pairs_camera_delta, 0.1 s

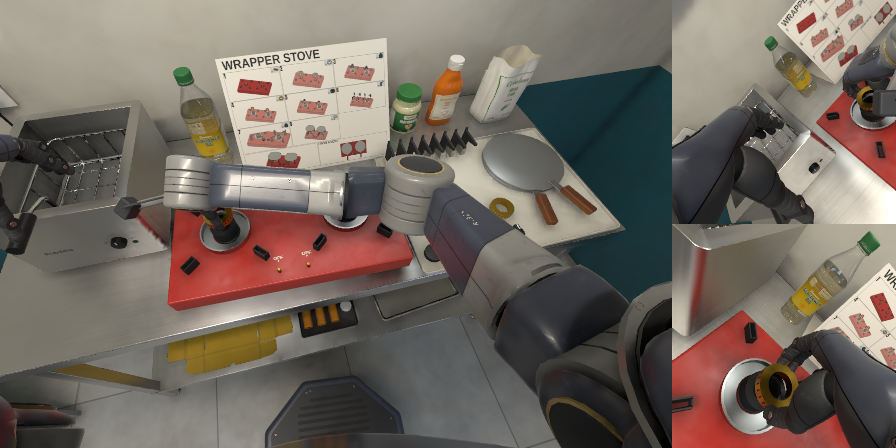R -246 -24 640, 0 55 84, -37 -78 51, 48, tips 15 14 124, 23 78 126, 6 78 125, -10 42 56, -22 42 51. L -423 -36 444, 0 54 84, -8 84 -54, 96, tips 15 12 123, 21 -106 124, 4 -106 125, -13 -107 122, -28 -104 102. Base. Head -7 57. Camera 667, 0 -54 -84

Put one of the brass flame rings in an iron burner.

R: position x=-3 y=+1 z=+0 rotation rx=+0.1 ry=-0.3 rz=+0.2 grip=-14 thumb thumb_x=+1 thumb_y=+19 thumb_z=-3 index index_x=-1 index_y=-9 index_z=-1 middle middle_x=+0 middle_y=-10 middle_z=-2 ring ring_x=-1 ring_y=+0 ring_z=+1 little little_x=+0 little_y=+0 little_z=+0 | L: position x=+1 y=+0 z=+0 rotation rx=+0.0 ry=+0.0 rz=+0.1 | base forward=+0 left=+0 turn_left=+0.0
